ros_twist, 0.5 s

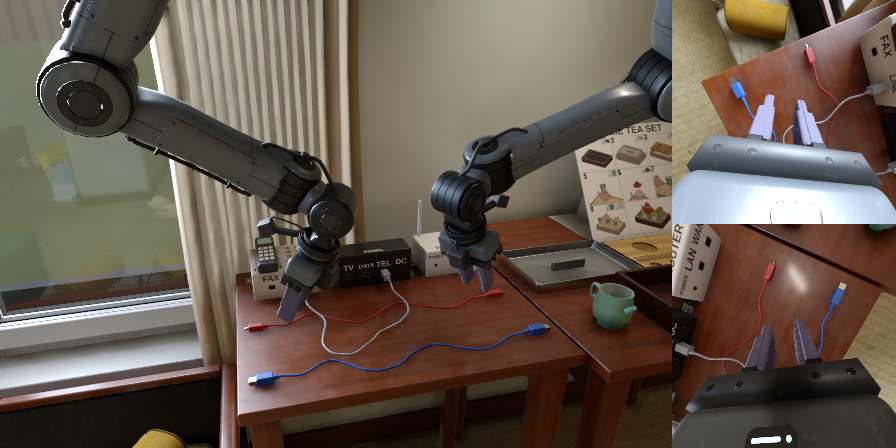R 226 -117 96, 24 -34 -91, -82 -57 0, 29. L 216 232 96, 21 36 -91, 85 -53 0, 29. Base. Camera -493 269 545, 91 -16 -39, -19 -98 -4

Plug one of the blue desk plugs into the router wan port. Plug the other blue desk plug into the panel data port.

right_twist: {linear: {x: -0.093, y: -0.091, z: -0.019}, angular: {x: 0.03, y: 0.02, z: -0.69}}
right_gripper: {position: 0.029}
left_twist: {linear: {x: -0.102, y: 0.032, z: -0.021}, angular: {x: 0.02, y: 0.00, z: 0.72}}
left_gripper: {position: 0.029}
cmd_vel: {linear: {x: 0.000, y: 0.000}, angular: {z: 0.000}}
